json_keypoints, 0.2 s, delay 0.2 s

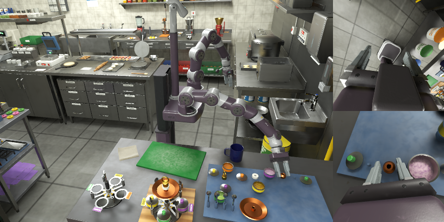R 644 -415 33, 24 -69 -68, -95 -32 0, 43. L 318 388 233, 18 -11 -98, 32 -93 16, 94. Base. Camera 275 -1512 1041, -23 84 -50, 97 23 -5
{"right": {"points": [615.7, -331.6, 115.2, 674.0, -404.4, 33.4, 614.3, -424.7, 33.3]}, "left": {"points": [295.9, 400.8, 350.5, 336.5, 335.0, 242.5, 299.6, 441.2, 224.0]}, "base": [0.0, 0.0, 0.000]}

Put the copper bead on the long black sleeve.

{"right": {"points": [615.8, -332.3, 112.1, 655.2, -411.5, 30.2, 633.4, -419.0, 30.2]}, "left": {"points": [296.0, 400.5, 350.5, 336.7, 334.8, 242.4, 299.8, 441.1, 224.0]}, "base": [0.1, 0.0, 0.000]}
